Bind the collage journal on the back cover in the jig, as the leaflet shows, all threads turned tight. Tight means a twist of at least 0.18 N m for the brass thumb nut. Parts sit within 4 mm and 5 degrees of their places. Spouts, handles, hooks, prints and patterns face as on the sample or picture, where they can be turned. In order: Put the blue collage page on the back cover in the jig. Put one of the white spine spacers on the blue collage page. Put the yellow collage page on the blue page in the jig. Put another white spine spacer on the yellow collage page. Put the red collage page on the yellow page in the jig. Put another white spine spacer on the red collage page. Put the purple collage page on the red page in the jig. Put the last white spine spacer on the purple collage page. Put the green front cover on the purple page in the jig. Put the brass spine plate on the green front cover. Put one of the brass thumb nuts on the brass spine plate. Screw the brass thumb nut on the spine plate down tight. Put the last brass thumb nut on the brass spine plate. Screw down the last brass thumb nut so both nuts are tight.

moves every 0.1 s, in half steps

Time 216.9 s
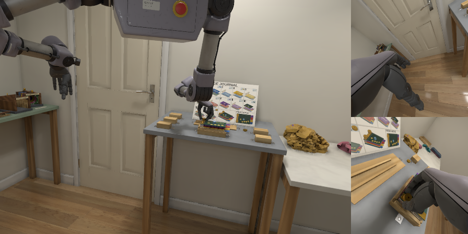C513 R547579583500600500600500499023t514526625i522564625m505563625r488543556l472540551e529529504 L381544505500600500526500403096t515512623i526395624m505394625r484394622l460398603e366484402

R498502499500412500500t501498499i500504500m500504500
R499502497500398500500t500497499
R501500498500390500500i500503500m500503500
R500500500500386500500t500501500i500502500m500502500r500498505l500499504
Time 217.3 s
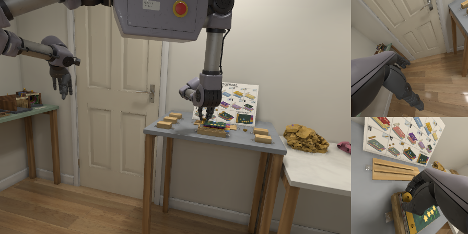C513 R547579583501600499575500566029t515523624i522567625m505567625r488543556l472540551e536532487 L381544505500600500526500403096t515512623i526395624m505394625r484394622l460398603e366484402

R500500500502386501500m500502500r500497506
R498500499501386503500r500497507l500499504
R498500499501386503500r500499506l500499504
R498500499501386503500l500499504
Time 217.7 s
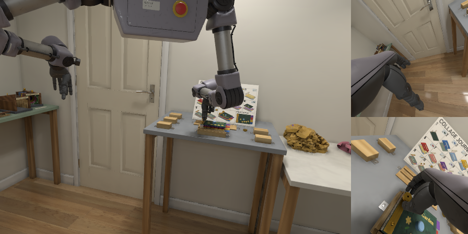C513 R547579583501600499503501600028t515525624i522568625m505568625r489539564l473539557e555529479 L381544505500600500526500403096t515512623i526395624m505394625r484394622l460398603e366484402

R501498498501386503500l500499503
R501498498501386503500
R500500500501386503500
R498500499499386502500
